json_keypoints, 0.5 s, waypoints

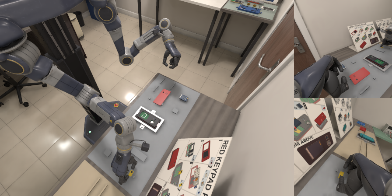R 560 -248 18, 30 3 -95, 9 -100 0, 15, tips 17 26 106, 17 68 107, 6 43 74, -10 40 66, -21 39 59. L 411 296 137, 8 -52 -85, -96 19 -21, 6, tips 18 -32 106, 18 -62 108, 6 -43 74, -10 -40 66, -21 -39 59. Base. Camera 685 -276 736, -34 45 -82, 81 58 -2
{"right": {"points": [523.9, -251.4, 132.3, 558.7, -230.3, 18.1, 561.9, -265.1, 18.0], "thumb": [17.1, 25.6, 106.2], "index": [17.2, 67.8, 107.3], "middle": [6.4, 43.2, 74.4], "ring": [-9.9, 40.3, 66.3], "little": [-20.9, 39.5, 59.4]}, "left": {"points": [401.5, 359.0, 239.2, 398.3, 298.7, 134.7, 423.2, 293.8, 140.0], "thumb": [17.7, -31.9, 106.0], "index": [18.2, -62.2, 107.5], "middle": [6.5, -43.4, 74.4], "ring": [-9.6, -40.5, 66.0], "little": [-21.1, -38.6, 59.1]}, "base": [0.0, 0.0, 0.000]}

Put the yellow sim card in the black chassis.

{"right": {"points": [523.7, -252.9, 108.2, 559.2, -231.5, -5.8, 562.6, -266.1, -5.9], "thumb": [17.0, 25.6, 106.2], "index": [16.7, 67.9, 107.2], "middle": [5.6, 43.3, 74.4], "ring": [-10.0, 40.4, 65.9], "little": [-21.4, 39.5, 59.1]}, "left": {"points": [401.4, 359.1, 239.2, 398.2, 298.8, 134.6, 423.2, 293.8, 140.0], "index": [17.9, -61.5, 107.4], "middle": [6.5, -43.5, 74.6], "little": [-20.9, -38.6, 59.2]}, "base": [-0.1, 0.0, 0.000]}
